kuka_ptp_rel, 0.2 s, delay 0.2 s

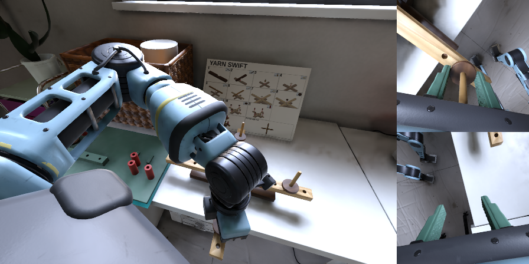R joints 110 45 -66 92 102 -97 -63, 533 -211 181, -13 33 -93, 93 37 0, 62. L joints 130 32 -105 132 88 -77 57, 353 106 91, 0 0 -100, -67 -74 0, 43. Torso joints 336. Base. Head 39 41. Camera 202 54 509, 58 48 -66, 64 -77 0

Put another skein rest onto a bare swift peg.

L: PTP_REL {A1 -0.06, A2 0.04, A3 -0.03, A4 -0.04, A5 -0.06, A6 0.03, A7 -0.07}
L: GRIP(56.7)
